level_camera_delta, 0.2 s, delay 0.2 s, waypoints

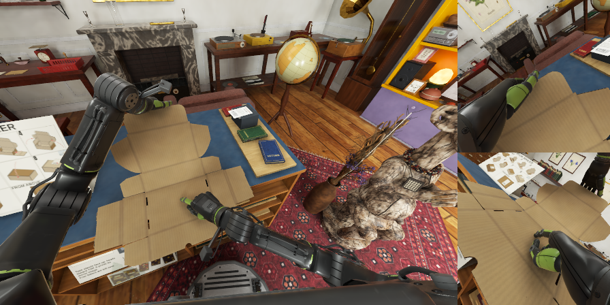R -118 570 232, -34 91 24, -69 -42 59, 0, tips 32 78 94, 30 117 118, 5 40 64, -10 38 59, -22 37 55. L -245 341 467, 13 98 14, 30 9 -95, 0, tips 64 -96 79, 22 -68 98, 5 -71 104, -12 -66 99, -30 -59 85. Base. Head -4 47. Camera 1393, 0 73 68, 100 0 0

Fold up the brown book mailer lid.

R501508499498500496500t500500500i498481506m500500500r500500501l500500500 L524464422486509503500t501501501i500500500m500500500r500500500l500502499 B500501500 E503499
